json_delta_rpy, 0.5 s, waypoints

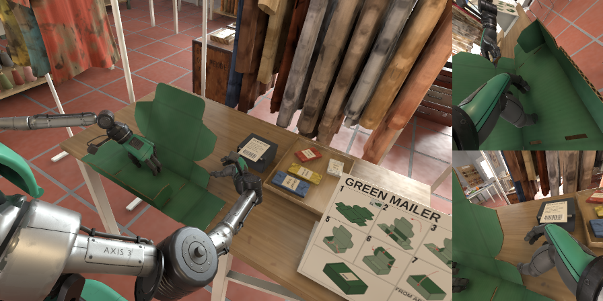R 595 -237 69, 3 82 -57, 100 -4 0, 53, tips 15 13 125, 24 81 125, 6 81 125, -10 40 66, -22 39 59. L 491 0 18, 19 0 -98, -12 99 -2, 56, tips 13 -11 124, 22 -82 125, 6 -82 125, -9 -41 65, -21 -40 58. Base. Camera 26 -529 714, 68 32 -66, 49 -87 7

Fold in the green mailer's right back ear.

{"right": {"position": {"x": 9.3, "y": 28.2, "z": -36.0}, "rotation": {"roll": 4.3, "pitch": -0.2, "yaw": -0.5}, "grip": 0.60, "thumb": {"thumb_x": 0.0, "thumb_y": -2.0, "thumb_z": 0.0}, "index": {"index_x": 0.0, "index_y": 2.0, "index_z": 0.0}, "middle": {"middle_x": 0.0, "middle_y": 3.0, "middle_z": 0.0}, "ring": {"ring_x": -0.1, "ring_y": 1.0, "ring_z": -0.6}, "little": {"little_x": 0.1, "little_y": -0.2, "little_z": 0.2}}, "left": {"position": {"x": -2.1, "y": 4.0, "z": -13.7}, "rotation": {"roll": -0.2, "pitch": 0.7, "yaw": -0.3}, "grip": 0.58, "thumb": {"thumb_x": 2.5, "thumb_y": -0.6, "thumb_z": 0.5}, "index": {"index_x": 1.4, "index_y": -0.6, "index_z": 0.3}, "middle": {"middle_x": 0.0, "middle_y": -0.2, "middle_z": 0.0}, "ring": {"ring_x": 0.0, "ring_y": 0.0, "ring_z": 0.2}, "little": {"little_x": 0.3, "little_y": 0.0, "little_z": 0.0}}, "base": {"forward": -0.1, "left": 0.6, "turn_left": 0.0}}
